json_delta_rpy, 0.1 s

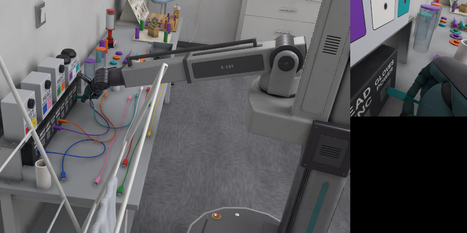R 860 -28 30, 48 12 -87, 25 -97 1, 0, tips 17 38 104, 20 54 103, 6 34 83, -8 30 75, -17 32 66. Base. Camera 61 1417 874, 22 -85 -48, -95 -30 10

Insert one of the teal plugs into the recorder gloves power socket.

{"arm": {"position": {"x": 1.5, "y": 0.6, "z": 0.4}, "thumb": {"thumb_x": -0.1, "thumb_y": 1.2, "thumb_z": -0.2}, "middle": {"middle_x": 0.0, "middle_y": -0.1, "middle_z": -1.2}, "ring": {"ring_x": 0.0, "ring_y": -0.4, "ring_z": -1.1}, "little": {"little_x": -0.1, "little_y": 0.1, "little_z": -1.3}}}
